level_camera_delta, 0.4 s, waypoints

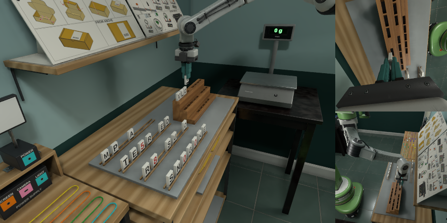R 75 328 1001, 0 100 0, 89 0 -46, 9. Base. Camera 520, -2 46 89, 100 4 0

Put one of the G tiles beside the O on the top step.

R504532497500500500491
